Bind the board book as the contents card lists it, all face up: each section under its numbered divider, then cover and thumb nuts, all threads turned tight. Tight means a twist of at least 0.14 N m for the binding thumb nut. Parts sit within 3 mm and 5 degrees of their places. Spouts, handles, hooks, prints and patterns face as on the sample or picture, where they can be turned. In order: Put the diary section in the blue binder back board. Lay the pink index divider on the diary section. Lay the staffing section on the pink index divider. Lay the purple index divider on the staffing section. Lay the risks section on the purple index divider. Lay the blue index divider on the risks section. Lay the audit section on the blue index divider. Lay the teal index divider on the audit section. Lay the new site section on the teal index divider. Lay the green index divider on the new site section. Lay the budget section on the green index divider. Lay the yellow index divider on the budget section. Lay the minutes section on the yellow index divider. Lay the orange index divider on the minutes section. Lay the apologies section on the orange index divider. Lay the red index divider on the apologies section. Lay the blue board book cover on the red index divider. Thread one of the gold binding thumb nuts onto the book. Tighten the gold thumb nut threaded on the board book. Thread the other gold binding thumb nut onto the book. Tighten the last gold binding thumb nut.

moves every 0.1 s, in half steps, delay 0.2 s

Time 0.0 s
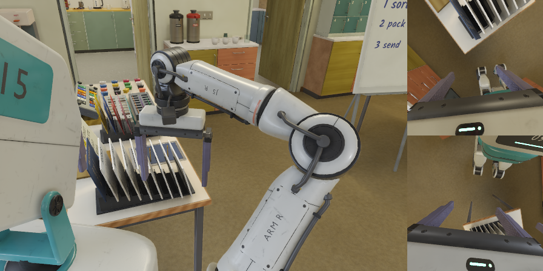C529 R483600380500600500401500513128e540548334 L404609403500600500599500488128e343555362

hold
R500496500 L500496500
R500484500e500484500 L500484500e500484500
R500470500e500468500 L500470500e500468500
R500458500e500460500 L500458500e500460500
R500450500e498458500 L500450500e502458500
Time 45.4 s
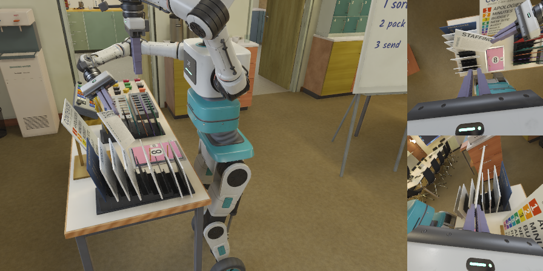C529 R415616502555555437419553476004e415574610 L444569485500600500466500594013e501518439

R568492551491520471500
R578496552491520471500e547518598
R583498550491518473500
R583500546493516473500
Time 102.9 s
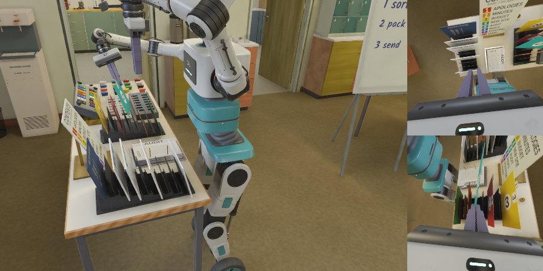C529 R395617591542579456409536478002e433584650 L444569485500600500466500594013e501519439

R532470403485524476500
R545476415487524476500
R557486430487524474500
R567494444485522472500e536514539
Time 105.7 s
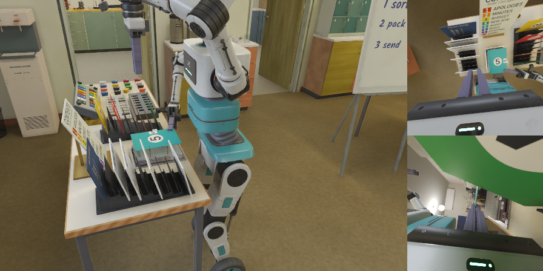C529 R461660552501502400499600502002e468603669 L444569485500600500466500594013e501518439

R502500500
R502502502
R500504502
R500506500
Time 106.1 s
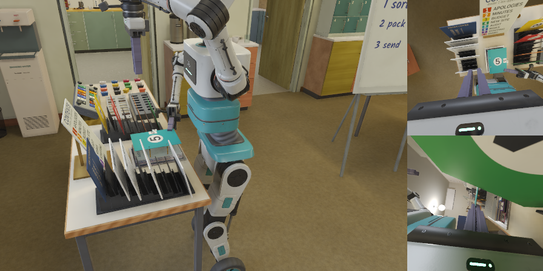C529 R461661551501502400499600502002e467603669 L444569485500600500466500594013e501518439

R500506500
R500508500
R500508500
R500510500
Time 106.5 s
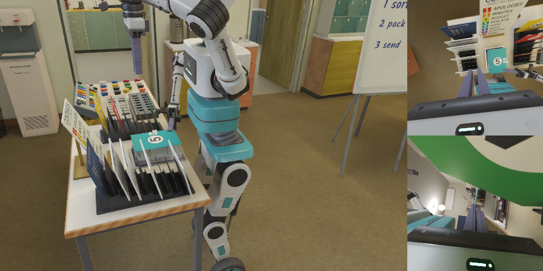C529 R461662552501502400499600502002e468604668 L444569485500600500466500594013e501518439

R500510500502500502500
R500512500506500503500
R500514500510500503500
R500516500511500505500
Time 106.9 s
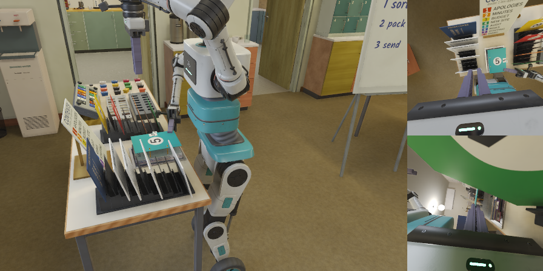C529 R461664552501502400499600502002e468605668 L444569485500600500466500594013e501518439

R500516500509500505500
R500514500510500503500
R500510498508500501500
R500508498504500500500
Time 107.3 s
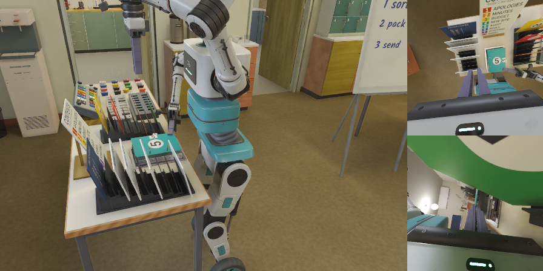C529 R461667552501509400496600509002e468604668 L444569485500600500466500594013e501518439

R500504500502500502500
hold
hold
hold
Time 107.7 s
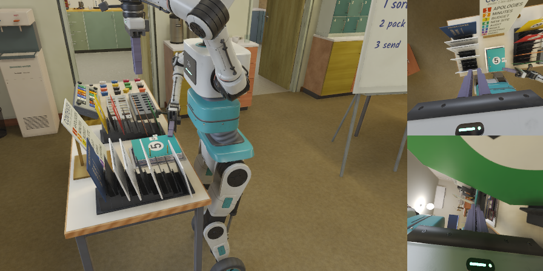C529 R461669551501514401494599514002e468604668 L444569485500600500466500594013e501518439

R502500500500500500517
hold
R500500500
hold
hold
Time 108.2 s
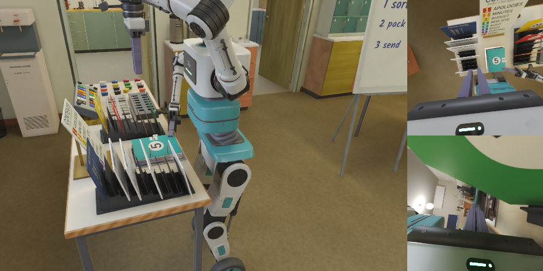C529 R462669552501514401494599514002e468604668 L444569485500600500466500594013e501518439

hold
R499500508
R496500520
R494500534
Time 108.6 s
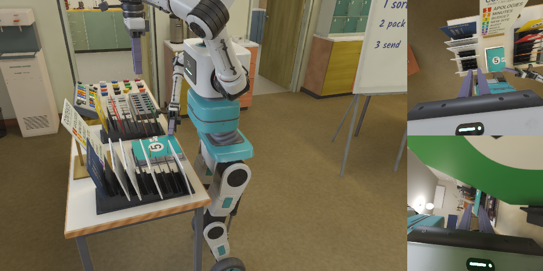C529 R461669552501514401494599514019e468604668 L444569485500600500466500594013e501518439

R495500542
R497496542500498500500
R500490532500496502500
R511478511501490506500
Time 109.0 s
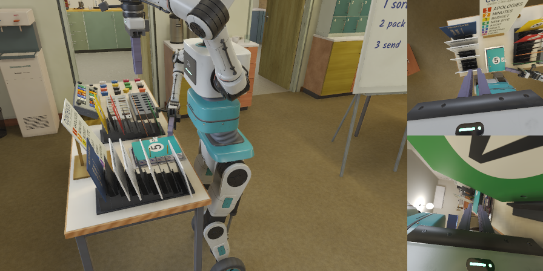C529 R460669559501514401494599514019e468600670 L444569485500600500466500594013e501518439

R526460489503482512500
R534446470502476516500
R536438456502472518500
R533434448504470521500
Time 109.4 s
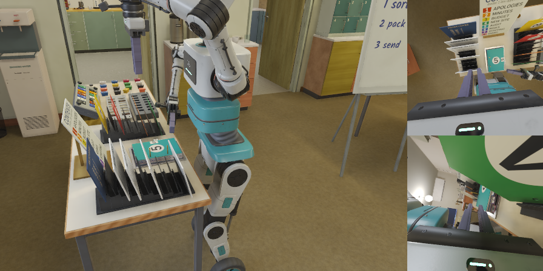C529 R464662560510516402486598514019e467593672 L444569485500600500466500594013e501518439

R525432447504470521500
R511432445504472521500
R499436445505472523500
R487442444505472523500
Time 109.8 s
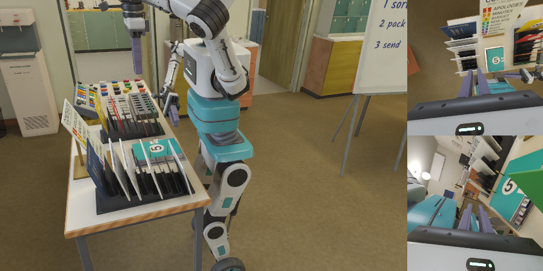C529 R470649550527521406470595512019e465589672 L444569485500600500466500594013e501518439

R477448443506474521500
R469456442508476521500
R461464441508478521500e415526435
R455472438507478523500
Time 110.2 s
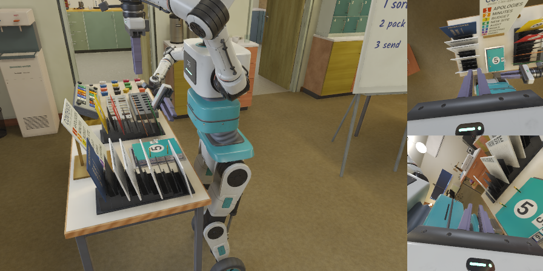C529 R466635536543532416449586507019e456595666 L444569485500600499466500594013e501518439

R451480438507478525500
R447484435509478525500
R446486433509478525500
R446488433509478527500
